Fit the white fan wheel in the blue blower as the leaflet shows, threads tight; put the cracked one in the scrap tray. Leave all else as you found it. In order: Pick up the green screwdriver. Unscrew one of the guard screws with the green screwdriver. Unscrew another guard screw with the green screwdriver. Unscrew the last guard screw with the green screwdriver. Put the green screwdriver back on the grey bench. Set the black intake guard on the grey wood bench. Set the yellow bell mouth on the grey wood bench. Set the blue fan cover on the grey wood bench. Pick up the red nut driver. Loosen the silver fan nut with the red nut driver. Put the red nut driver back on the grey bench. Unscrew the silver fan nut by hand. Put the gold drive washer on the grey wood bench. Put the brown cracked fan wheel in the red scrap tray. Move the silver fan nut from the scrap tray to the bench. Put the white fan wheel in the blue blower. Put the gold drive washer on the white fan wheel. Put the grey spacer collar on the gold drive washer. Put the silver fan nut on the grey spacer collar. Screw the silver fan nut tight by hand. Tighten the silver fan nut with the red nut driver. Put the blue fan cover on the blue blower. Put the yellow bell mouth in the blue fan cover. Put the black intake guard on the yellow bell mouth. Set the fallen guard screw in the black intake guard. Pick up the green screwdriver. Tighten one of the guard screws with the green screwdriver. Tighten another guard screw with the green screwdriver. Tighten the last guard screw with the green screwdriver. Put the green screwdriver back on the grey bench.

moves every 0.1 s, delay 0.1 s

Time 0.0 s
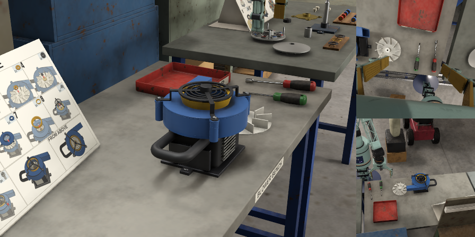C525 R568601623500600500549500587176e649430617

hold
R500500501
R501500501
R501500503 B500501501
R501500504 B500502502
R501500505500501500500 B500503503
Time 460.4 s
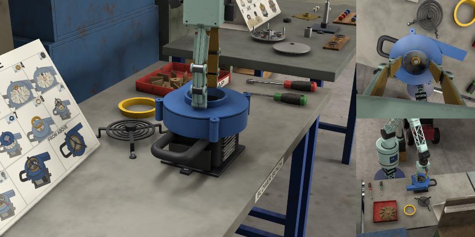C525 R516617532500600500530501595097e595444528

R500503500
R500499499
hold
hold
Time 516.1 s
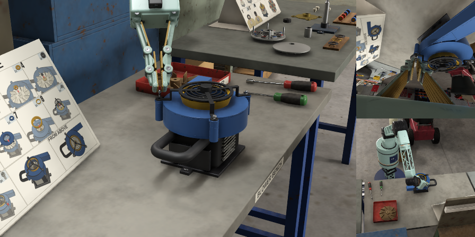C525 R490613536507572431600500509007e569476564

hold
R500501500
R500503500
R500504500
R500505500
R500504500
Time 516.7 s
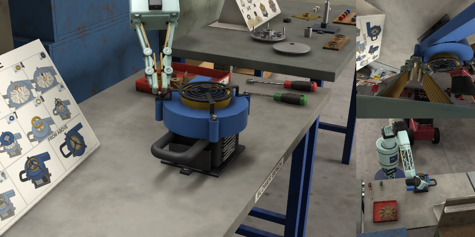C525 R490614536507572431600500509007e569476565

R499503499
hold
R500501500
R500502500
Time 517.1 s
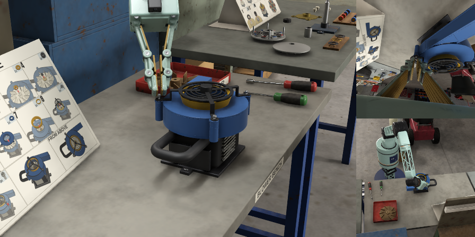C525 R489615536507572431600500510007e568477565

R500503500
hold
hold
R500500500
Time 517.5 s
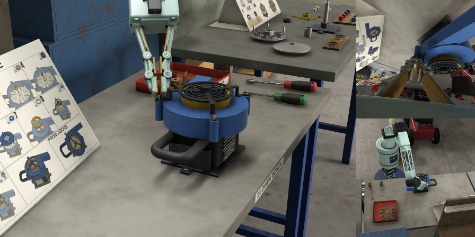C525 R489616535507572431600500509007e568478565

hold
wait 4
R500500500500500500510
R500500500500500500508
hold
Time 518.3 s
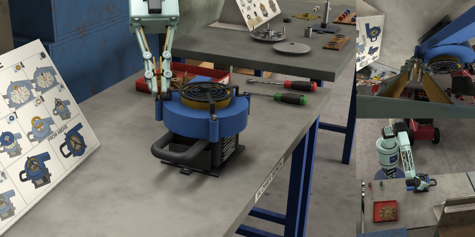C525 R489616536507572431600500509007e568477565

hold
R501497501501499500529
R501487503503499501500
R503477505506498502500
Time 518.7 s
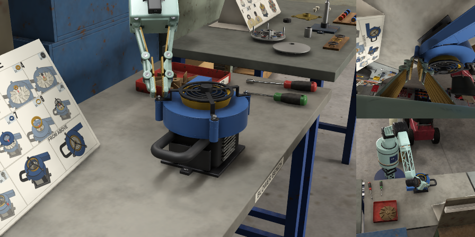C525 R489615536507572431600500510016e568477565

R506476504513496503500
R508482503519494504500
R509484500523492505500
R509484501524492505500
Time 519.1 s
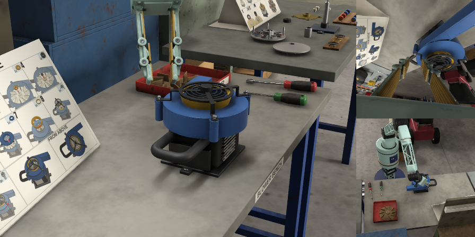C525 R491607537507582443599502515044e575466558

R509484500524492505500
R508485501524492505500
R508485501524492505500
R507485500523493505500
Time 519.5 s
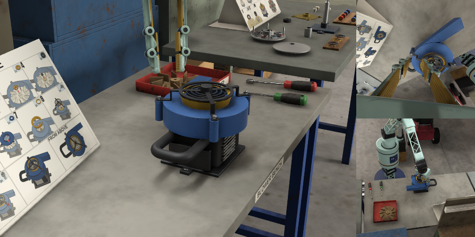C525 R495601538505596472597503526044e586453543

R505487500519494504500
R504491500514496503500
R502495501508498501500
hold
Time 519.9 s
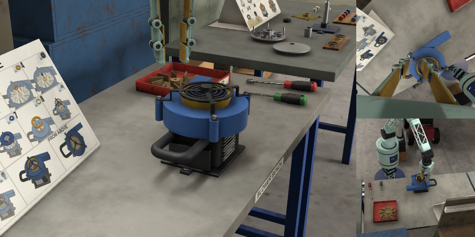C525 R497596538500600496594501534044e595445532

hold
hold
hold
hold
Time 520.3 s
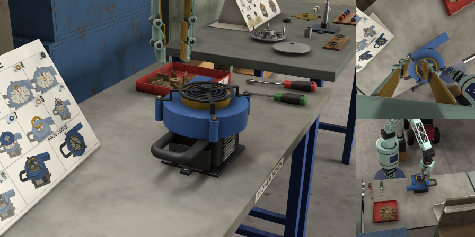C525 R498595538500600499594500535044e595445530

hold
R512505510500497500514
R524509521500494500500
R534511531500493501500
R538512534500492501500
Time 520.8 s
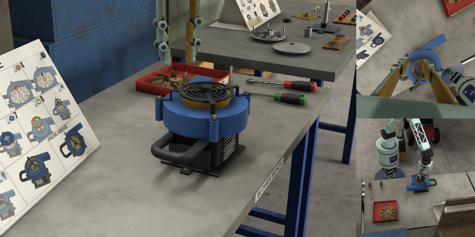C525 R502597542501600500592500539056e597443532

R540513536500491500500
R540514536501491499500
R540513536501491499500
R540513536501491499500
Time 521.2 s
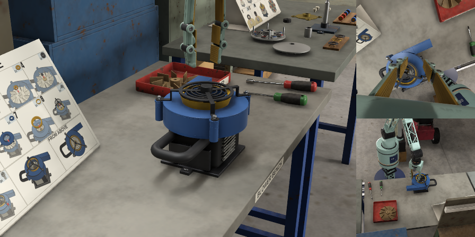C525 R519603556499600499587502550058e605439540

R540515537501491499500
R539518535501492498500
R539520534501492498500
R538522534502492498500
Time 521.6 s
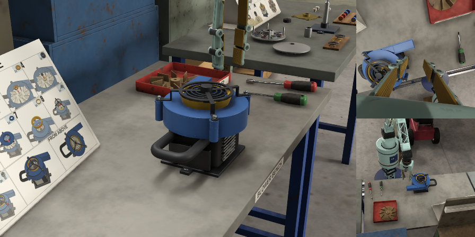C525 R536609571498600498580502561058e611436548

R538522534502492499500
R537522534502492499500
R537523534501492499500
R537523534501491499500
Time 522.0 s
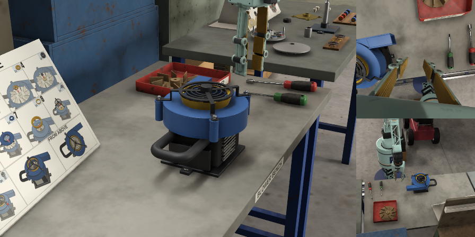C525 R552618585499600499572502570058e614437557

R538523535502491499500
R538523534502492499500
R537523534502492498500
R538523534502492498500
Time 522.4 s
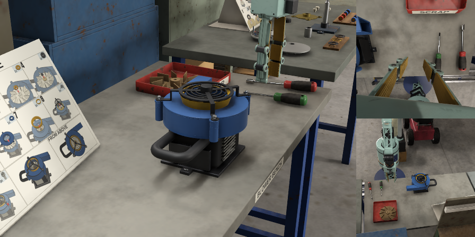C525 R567628598498600498562502578058e616440570

R537523534502492499500
R536523532502492499500
R529518527502494499500
R522513520502495498500
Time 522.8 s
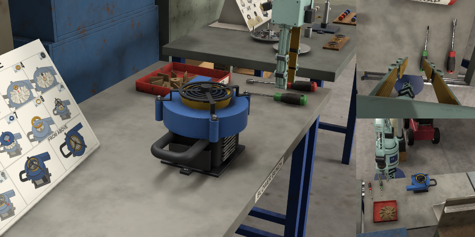C525 R583638612498600498553502585058e618444584

R512507511
R504503504
hold
hold
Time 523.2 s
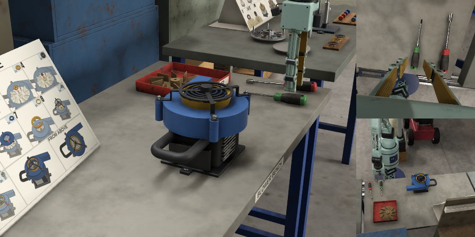C525 R589641617499600499549501587058e620446589

hold
R499500500500500500500
hold
hold
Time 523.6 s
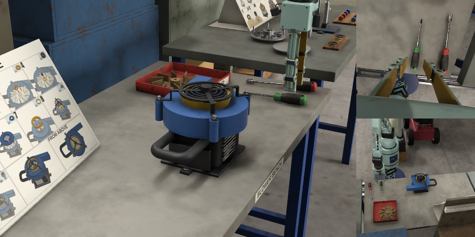C525 R589641617500600500549500587058e619446589

R500513499500501500500
R500526498500502500500
R500532499
R501525499
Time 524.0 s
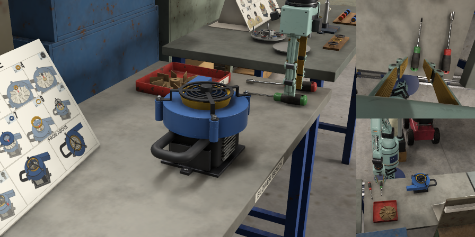C525 R589647617500600500550500587058e616450592

R501513500
R500505500
hold
R500500500500500500460
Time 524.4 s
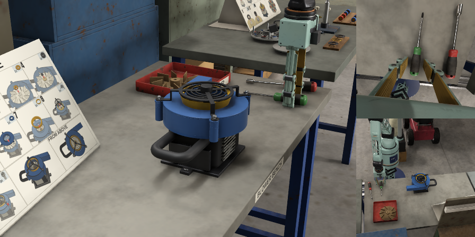C525 R589653617500600500550500586058e611455596

R500500500500500500460
R500500500500500500460
R500500500500500500460
R500500500500500500467
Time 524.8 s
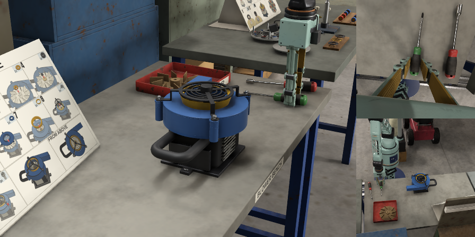C525 R589653617500600500550500586032e611455596

hold
R500498500
R500488500
R500477500
R500474499
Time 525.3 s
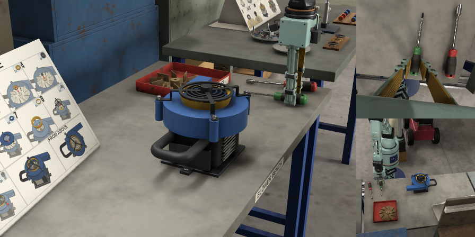C525 R589652617500600500550500586032e612453595

R500478500
R500488500
hold
hold
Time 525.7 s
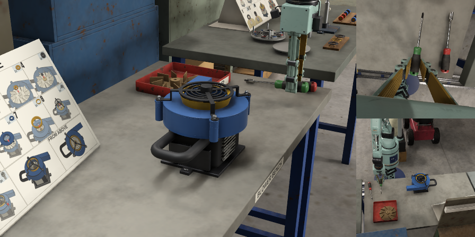C525 R589642616500600500550500586032e618447589

R500500500
R500498501500500499500
R498491508498495494500
R496482517495490488500
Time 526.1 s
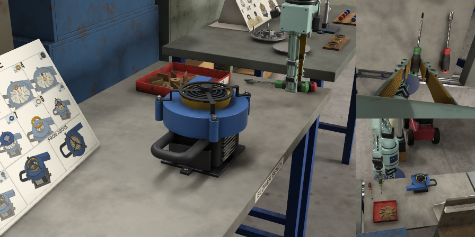C525 R589643617501600499550500586032e618447590

R495475525493486483500
R494473528493484480500
R491471529495482478500
R487471529497482476500
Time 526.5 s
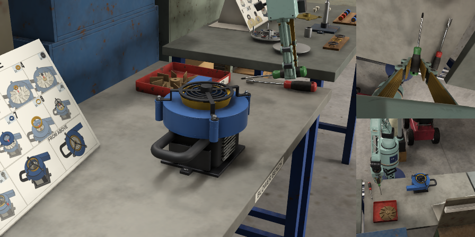C525 R588633625521597492534501594032e615450591

R482473528498482475500
R478476527499481475500
R475478524501480475500
R473479521503480475500
